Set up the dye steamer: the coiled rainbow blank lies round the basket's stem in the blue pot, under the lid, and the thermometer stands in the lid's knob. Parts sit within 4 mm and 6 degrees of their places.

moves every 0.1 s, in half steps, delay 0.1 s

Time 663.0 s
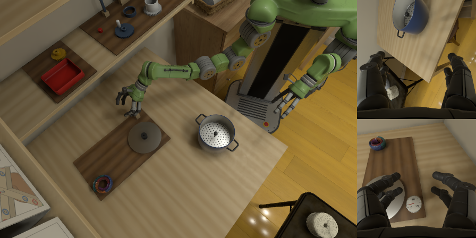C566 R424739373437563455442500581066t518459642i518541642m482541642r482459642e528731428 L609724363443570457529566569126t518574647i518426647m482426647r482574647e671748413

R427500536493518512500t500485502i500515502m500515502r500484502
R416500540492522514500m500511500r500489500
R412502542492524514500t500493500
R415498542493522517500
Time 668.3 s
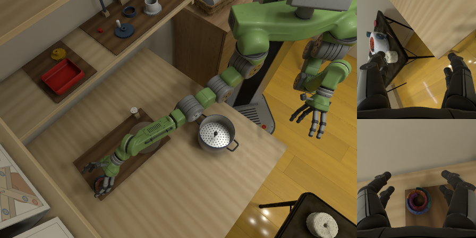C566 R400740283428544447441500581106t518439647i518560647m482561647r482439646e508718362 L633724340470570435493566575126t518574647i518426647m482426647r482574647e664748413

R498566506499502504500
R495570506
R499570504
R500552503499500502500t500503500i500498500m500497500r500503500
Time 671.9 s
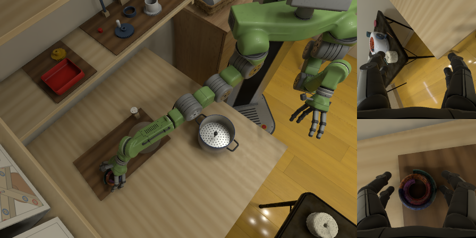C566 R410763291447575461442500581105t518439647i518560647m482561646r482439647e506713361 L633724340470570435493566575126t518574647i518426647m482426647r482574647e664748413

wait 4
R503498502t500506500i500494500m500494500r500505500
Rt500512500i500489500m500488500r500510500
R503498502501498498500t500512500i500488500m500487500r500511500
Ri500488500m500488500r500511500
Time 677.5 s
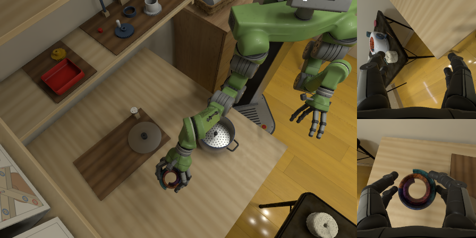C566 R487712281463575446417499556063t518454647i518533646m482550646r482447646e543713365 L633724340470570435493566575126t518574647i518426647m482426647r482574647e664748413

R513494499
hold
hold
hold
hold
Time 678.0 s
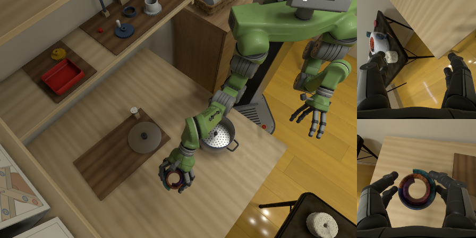C566 R489712281464576445416500555063t518454647i518533646m482550646r482447646e544713365 L633724340470570435493566575126t518574647i518426647m482426647r482574647e664748413

B499501498
B499502495
B498503492
B498503490
B497504488
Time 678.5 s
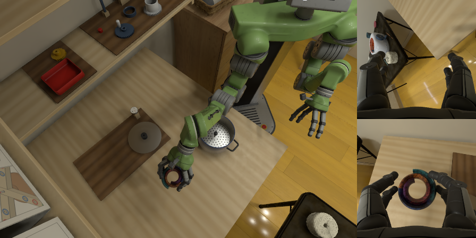C566 R488712283464576446417500556063t518454647i518533646m482550646r482447646e544713366 L633724340469570436494566575126t518574647i518426647m482426647r482574647e665748413

B496505486
B496505485
B496505484
B496506483
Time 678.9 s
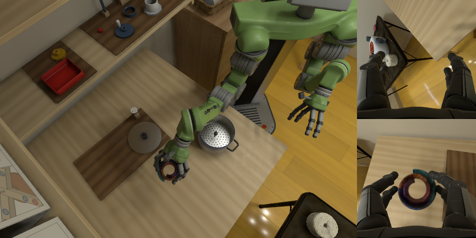C566 R483712290462576447419500559063t518454647i518533646m482550646r482447646e542713371 L631724341467570437497566575126t518574647i518426647m482426647r482574647e665748413

B496506483
B496506484
B496505485
B497505486
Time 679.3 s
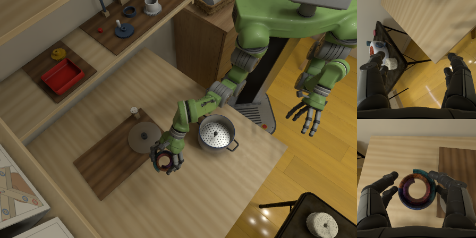C566 R478712299459576449422500563063t518454647i518533646m482550646r482447646e541713377 L628724343464570439501566575126t518574647i518426647m482426647r482574647e666748413

B497504488
B498503491
B498502493
hold
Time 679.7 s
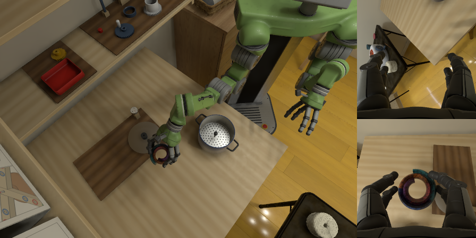C566 R475712306457576451425500566063t518454647i518533646m482550646r482447646e541713382 L626724344461570440503566575126t518574647i518426647m482426647r482574647e667748412

B499501496
B497504488
B493510473
B491513463
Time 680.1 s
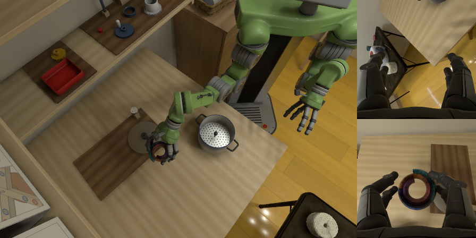C566 R473712310456576452426500567062t518454647i518533646m482550646r482447646e540713384 L625724344460570441505566575126t518574647i518426647m482426647r482574647e667748412

B492512466
B495507481
B496504487
B493506477
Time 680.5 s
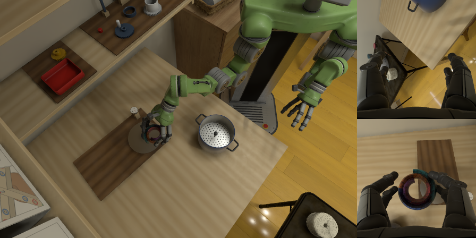C566 R467711327452575455432500573062t518454647i518533646m482550646r482447646e540713395 L621724349455570444511566574126t518574647i518426647m482426647r482574647e669748412

R499500502 B488511459
B483515446
R509486512499500502500 B481517441
B481516444
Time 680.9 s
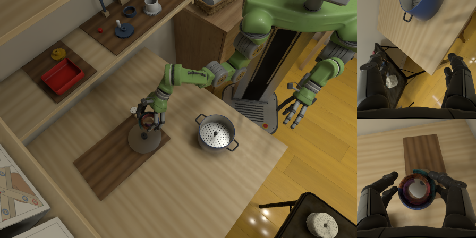C566 R458712349448576461441500581062t518454647i518533646m482550646r482447646e540713409 L614724354449570450520566573126t518574647i518426647m482426647r482574647e670748412

B485513455
B491508471
hold
hold
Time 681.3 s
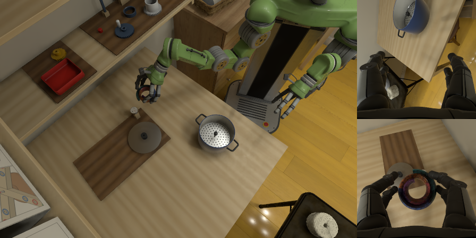C566 R454711379443575468452500588062t518454647i518533646m482550646r482447646e542713428 L609724363443570457529566569126t518574647i518426647m482426647r482574647e671748413

hold
R502498501
hold
hold
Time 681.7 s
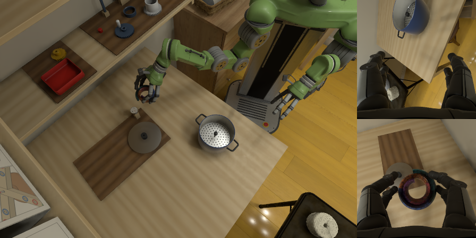C566 R453712379443576469452500588062t518454647i518533646m482550646r482447646e542713427 L608724362443570457530566569126t518574647i518426647m482426647r482574647e671748412

hold
hold
hold
hold
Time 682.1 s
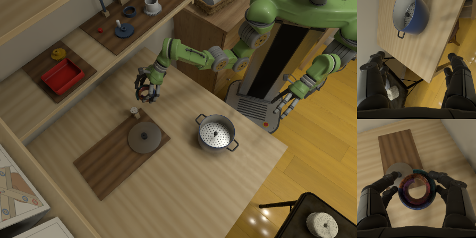C566 R453712380442576469452500588062t518454647i518533646m482550646r482447646e542713427 L608724363443570457529566569126t518574647i518426647m482426647r482574647e671748412

R522502494500496500500e508512499
R545508483500490500500
R567512472500486500500
R584514467500482500500
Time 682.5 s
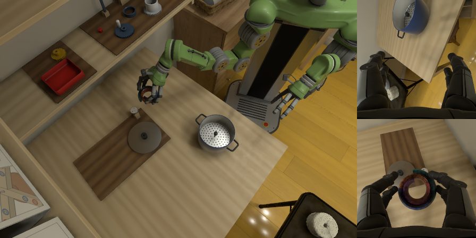C566 R458713378444576467449500586062t518454647i518533646m482550646r482447646e544715427 L608724363443570457530566569126t518574647i518426647m482426647r482574647e671749412

R593520464500480500500
R597522462500478500500
R600524459501476498500
R600524459501476498500
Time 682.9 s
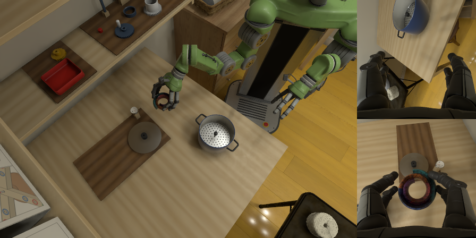C566 R477717370448575459438499578062t518454647i518533646m482550646r482447646e553724427 L609724363443570457529566569126t518574647i518426647m482426647r482574647e671748412

R600524459500478497500
R600522459500478497500
R600522459501478498500
R600522459501476498500
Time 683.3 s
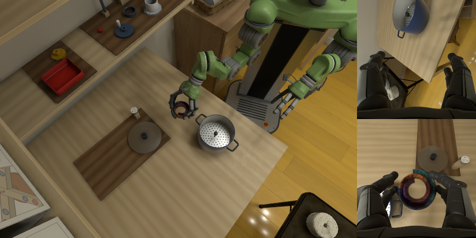C566 R498722360456575451426500567062t518454647i518533646m482550646r482447646e562733427 L609724363443570457529566569126t518574647i518426647m482426647r482574647e671748412

R600522459500476497500
R598524461500478497500
R598524461501478498500
R593522461500478500500
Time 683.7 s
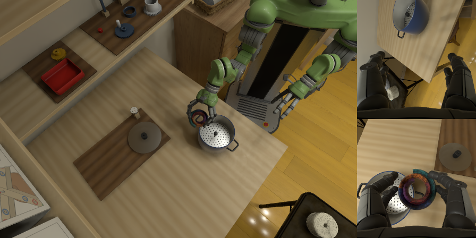C566 R519728351465576445416500554062t518454647i518533646m482550646r482447646e570738428 L609724363443570457529566569126t518574647i518426647m482426647r482574647e671748412

R576516467498482499500
R559512477500486497500
R538508486500490497500
R522504494
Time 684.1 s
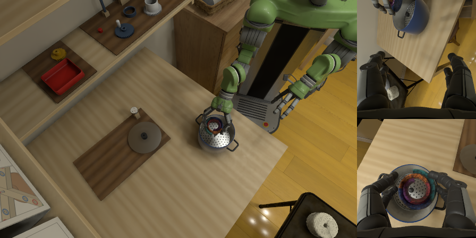C566 R534731344471575441410500543062t518454647i518533646m482550646r482447646e576740428 L609724363443570457529566569126t518574647i518426647m482426647r482574647e671748412

R510500497500498500500
R504498501
hold
hold
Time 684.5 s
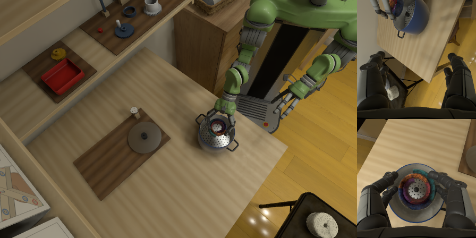C566 R539732342474576440408500540062t518454647i518533646m482550646r482447646e576741428 L609724363443570457529566569126t518574647i518426647m482426647r482574647e671748412

hold
hold
hold
R499500502
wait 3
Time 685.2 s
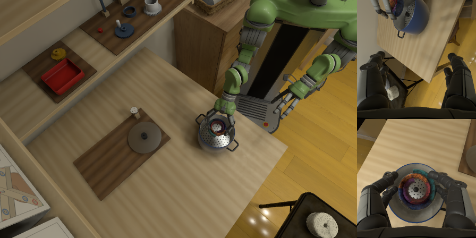C566 R538733343474576440408500540062t518454647i518533646m482550646r482447646e576741428 L609724363443570457529566569126t518574647i518426647m482426647r482574647e671748412

R502516501
R502536501503500500500
R502552501
R500558503
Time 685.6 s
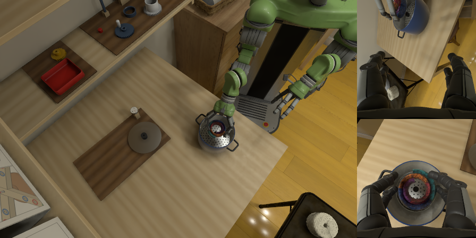C566 R538738343474576441408500540062t518454647i518533646m482550646r482447646e577743430 L609724363443570457529566569126t518574647i518426647m482426647r482574647e671749412

R500560503
R502558501
R502554501
R502546501
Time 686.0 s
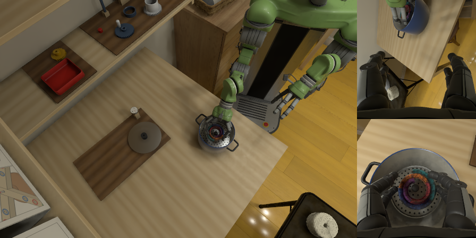C566 R538751343474577441408500540062t518454647i518533646m482550646r482447646e579750434 L609724363443570457529566569126t518574647i518426647m482426647r482574647e671748412

R500532503
R502518501m500486500
R502508501t500496500i500507501m500492501r500509501
Rt500490500i500519502m500502501r500499501
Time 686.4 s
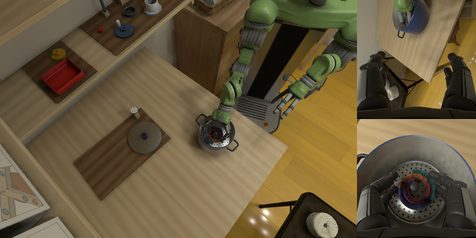C566 R538758343474576441408500540063t518454647i518533646m482550646r482447646e580754437 L609724363443570457529566569126t518574647i518426647m482426647r482574647e671748412

R500500503t500486499i500526500m500509500r500493500
Ri500522500m500510500r500492500
Rr500493499
Rr500497500
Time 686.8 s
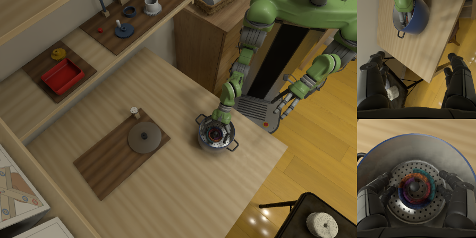C566 R538758343474577441408500540101t518441647i518558647m482559647r482441647e580754437 L609724363443570457529566569126t518574647i518426647m482426647r482574647e671749412

Rm500501500r500499500
R502494501e502486504
R502476501e500478497
R502452501e492476484
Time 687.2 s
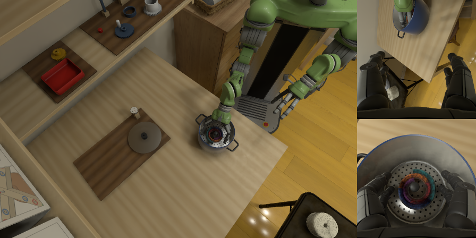C566 R538757343474577441408500540105t518440646i518560647m482561647r482439647e580753438 L609724363443570457529566569126t518574647i518426647m482426647r482574647e671748412

R497428500e485476467
R489414502t500504501i500498500m500498500r500503500e478470456
R472422502500504500500t500510501i500493500m500492500r500509500e472472454
R452440502497508500500t500512500i500490500m500489500r500512500e468476459
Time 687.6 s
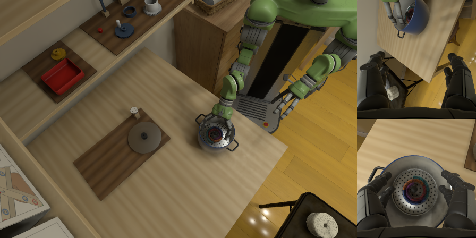C566 R536742343474576441409500540102t518442647i518560647m482560647r482440647e577747432 L609724363443570457529566569126t518574647i518426647m482426647r482574647e671748413

R427464501496512502500i500490500m500489500r500512500
R407486501496514502500i500489500m500489499r500512497
R399502503496516505500t500503500i500489496m500489494r500512492
R397508502496518505500t500504500i500489492m500488490r500513487
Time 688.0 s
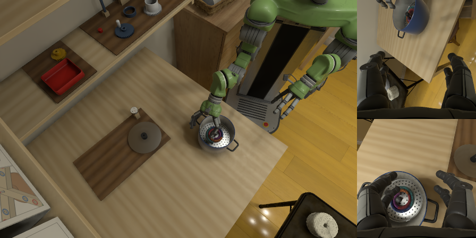C566 R519736343468575442413500548079t518452647i518547647m482546646r482456645e570743425 L609724363443570457529566569126t518574647i518426647m482426647r482574647e671748413

R396512500495518504500t500506496i500488486m500487485r500512486
R394512502494518505500t500508493i500490487m500493491r500504493
R394512502495518506500t500508490i500497493m500496493r500503496
R396512500495518506500t500511487i500497496m500498497e457500484
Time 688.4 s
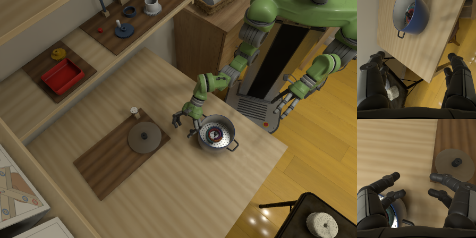C566 R499738343460573444418500558059t518459643i518533635m482532633r482469632e562743422 L609724363443570457529566569126t518574647i518426647m482426647r482574647e671748413

R396512500495516504500t500508496i500498500m500497499r500503498
R396512500495516504500t500502503i500493498m500494498r500507497
R394510502495518506500t500497503i500499499m500499500r500500499
R397512502495518506500t500500495m500501500r500499501
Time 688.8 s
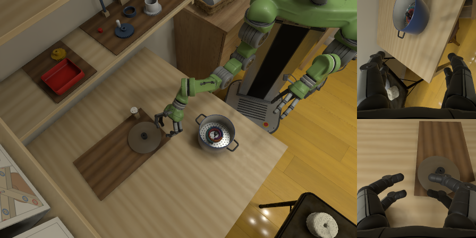C566 R476741343452571448426500567046t518468636i518530632m482529631r482471630e552741419 L609724363443570457529566569126t518574647i518426647m482426647r482574647e671748413

R398512500494518505500t500502495i500501499m500501500r500498501
R406510500494516505500t500502499i500496499m500497499r500503500
R422508502496512505500t500499500i500501500m500501500r500499500
R443506500496510505500t500501497
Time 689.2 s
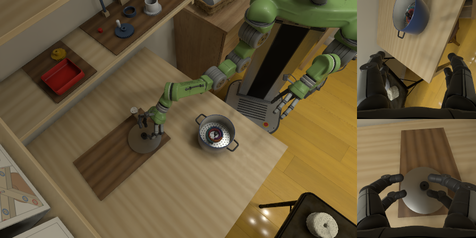C566 R451743343444567452436501577044t518468634i518528630m482528630r482472630e542737416 L608724363443570457529566569126t518574647i518426647m482426647r482574647e671748413

R464502501t500501497
R482502501499504504500
R493498500
hold
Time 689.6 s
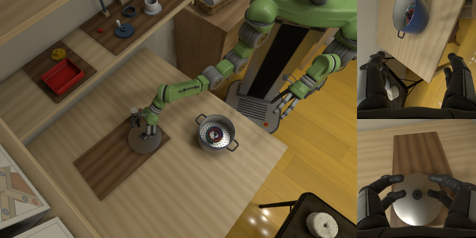C566 R444744343440566454439500579045t518469631i518530630m482530630r482470630e537734414 L608724363443570457529566569126t518574647i518426647m482426647r482574647e671748413

R503500500500500500500
hold
R503502502
R502518501
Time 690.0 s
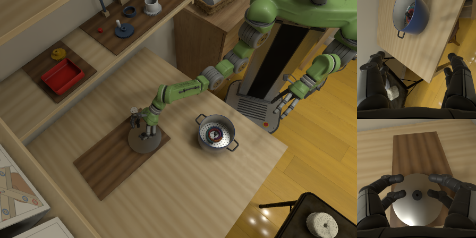C566 R444745343440566454439500579045t518469631i518530630m482530630r482470630e537734414 L608724363443570457529566569126t518574647i518426647m482426647r482574647e671748413

R500538500
R498556499
R498560499t500502500i500497500m500497500r500503500
R500558500t500507500i500491500m500491500r500509500
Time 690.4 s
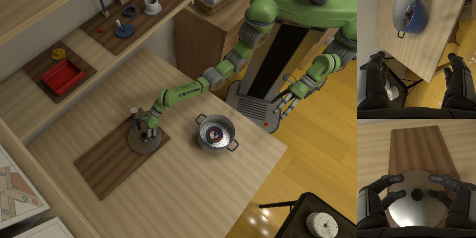C566 R443754342440566454439500579045t518469631i518530630m482530630r482470630e538738415 L608724363443570457529566569126t518574647i518426647m482426647r482574647e671748413

R501546498t500512500i500488500m500488500r500512500
R502530501t500512500i500488500m500488500r500512500
R502516501i500488500m500491500r500512500
R502510501t500506499i500495500m500501499r500499499
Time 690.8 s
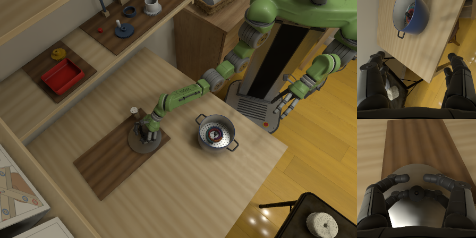C566 R443763342440566454439500579024t518480631i518520631m482522631r482478631e540742416 L608724363443570457529566569126t518574647i518426647m482426647r482574647e671748413

Rt500505500i500495500m500502499r500499499
Rt500495499i500499499m500495498r500505497
R502496501t500496498i500495497m500490496r500510496
R503484502t500499497i500491494m500485494r500515494
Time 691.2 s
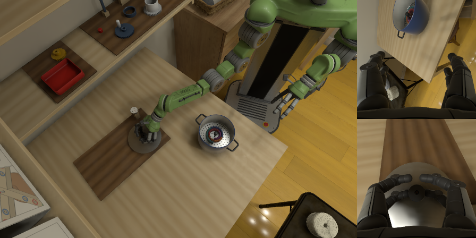C566 R443764342440566454439500579014t518483630i518513630m482522631r482478631e540742416 L608724363443570457529566569126t518574647i518426647m482426647r482574647e671748413

R504478501t500505497i500489494m500483493r500517493
R503478500i500492496
hold
R502494501i500499500m500484492r500516492
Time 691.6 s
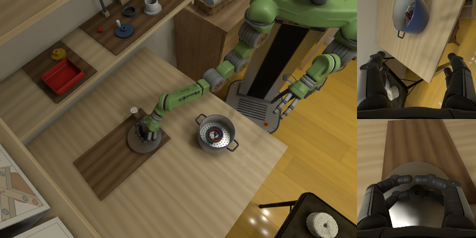C566 R443762342440566454439500579002t518485627i518504625m482521631r482480631e540742416 L608724363443570457529566569126t518574647i518426647m482426647r482574647e671748413

hold
hold
R503476502t500499500
R503454502
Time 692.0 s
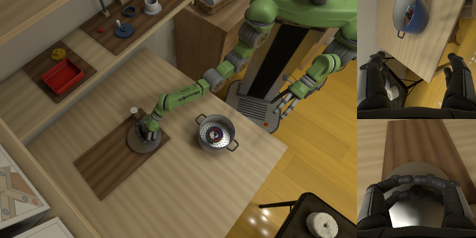C566 R443762342440566454439500579000t518486627i518503624m482521631r482480631e540742416 L608724363443570457529566569126t518574647i518426647m482426647r482574647e671748413

R503432502
R506420502
R519412504
R534412508500498500500
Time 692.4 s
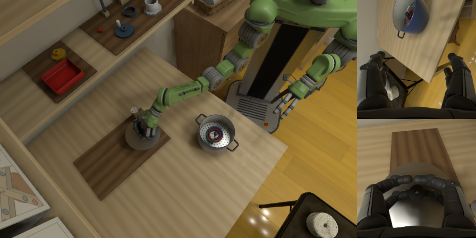C566 R444748342440566454439500579001t518486627i518503624m482521631r482480631e538736415 L608724363443570457529566569126t518574647i518426647m482426647r482574647e671748413

R551426512500494500500
R568444515501492498500
R587466519501492498500
R601482522501490498500
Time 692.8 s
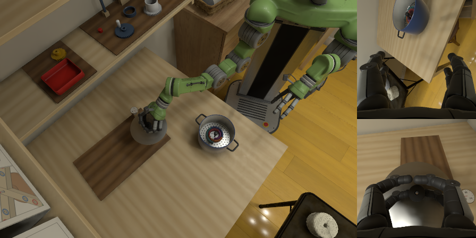C566 R456734345442565451436500577001t518486627i518503624m482521631r482480631e542733416 L608724363443570457529566569126t518574647i518426647m482426647r482574647e671748413

R605496522502490497500
R607500524502490497500
R608502522501488498500
R605502522501488498500
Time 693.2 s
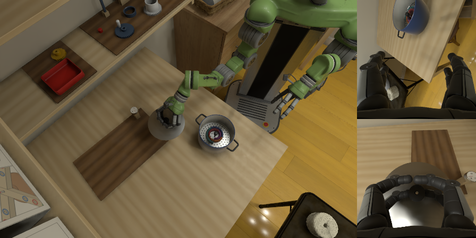C566 R478733349446566448430500572001t518486627i518503624m482521631r482480631e554739422 L608724363443570457529566569126t518574647i518426647m482426647r482574647e671748413

R598500522504490498500
R589500518502490497500
R574502514502492497500
R556502511502494497500
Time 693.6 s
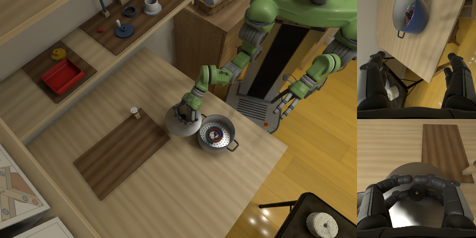C566 R498733353450567444425500567001t518486627i518503624m482521631r482480631e565744429 L609724363443570457529566569126t518574647i518426647m482426647r482574647e671748413

R538500508501496498500
R522500507
R512500504
hold
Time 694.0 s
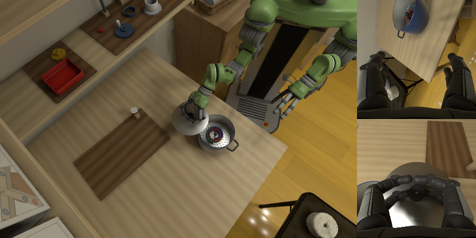C566 R505734355452567444424500565001t518486627i518503624m482521631r482480631e570745432 L609724363443570457529566569126t518574647i518426647m482426647r482574647e671748413

hold
hold
R516496495500496500500e501502496
R534496488500490500500
